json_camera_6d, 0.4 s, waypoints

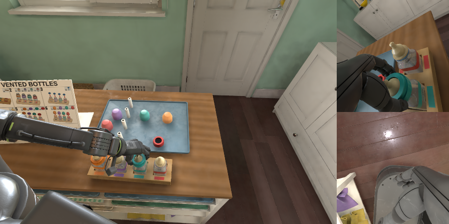R 273 681 683, -46 -14 88, 22 94 27, 81, tips 13 -10 103, 18 89 104, 3 90 105, -11 90 102, -24 88 86. L -114 183 635, 0 67 74, -88 35 -32, 47, tips 13 -10 105, 20 -69 105, 6 -69 105, -9 -36 47, -18 -35 42. Base. Head 22 48. Camera 1468, 0 -67 -74
{"right": {"position": [0.273, 0.681, 0.683], "rotation": [0.862, -0.314, 0.398, 0.218, 0.939, 0.267], "gripper": 0.081, "thumb": [0.013, -0.010, 0.103], "index": [0.018, 0.089, 0.104], "middle": [0.003, 0.090, 0.105], "ring": [-0.011, 0.090, 0.102], "little": [-0.024, 0.088, 0.086]}, "left": {"position": [-0.114, 0.183, 0.635], "rotation": [0.471, 0.658, -0.588, -0.882, 0.348, -0.317], "gripper": 0.047, "thumb": [0.013, -0.010, 0.105], "index": [0.020, -0.069, 0.105], "middle": [0.006, -0.069, 0.105], "ring": [-0.009, -0.036, 0.047], "little": [-0.018, -0.035, 0.042]}, "base": [0.000, 0.000, 0.000], "head": [0.386, 0.838]}

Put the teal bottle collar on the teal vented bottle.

{"right": {"position": [0.273, 0.681, 0.683], "rotation": [0.862, -0.314, 0.398, 0.218, 0.938, 0.268], "gripper": 0.081, "thumb": [0.013, -0.010, 0.103], "index": [0.018, 0.089, 0.104], "middle": [0.003, 0.090, 0.105], "ring": [-0.011, 0.090, 0.102], "little": [-0.024, 0.088, 0.086]}, "left": {"position": [-0.114, 0.188, 0.640], "rotation": [0.471, 0.658, -0.587, -0.882, 0.347, -0.317], "gripper": 0.032, "thumb": [0.015, -0.035, 0.100], "index": [0.019, -0.056, 0.104], "middle": [0.006, -0.056, 0.102], "ring": [-0.009, -0.036, 0.046], "little": [-0.018, -0.035, 0.042]}, "base": [0.000, 0.000, 0.000], "head": [0.388, 0.838]}
